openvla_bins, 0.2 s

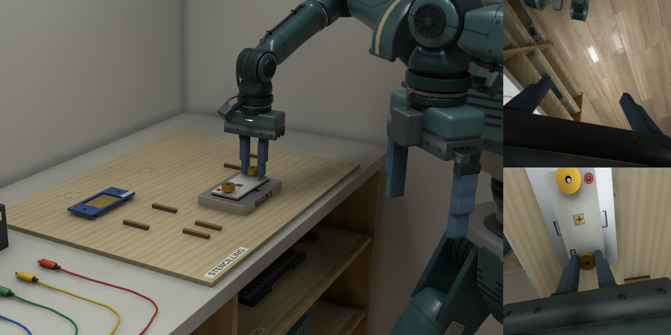R 4 2 1504, -3 94 34, -90 -17 41, 24. L 193 42 844, -2 94 34, 37 32 -87, 110. Base. Camera 567, 2 -94 -34

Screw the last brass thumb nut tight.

129 128 128 129 67 107 79 128 128 128 128 128 128 255 128 128 128
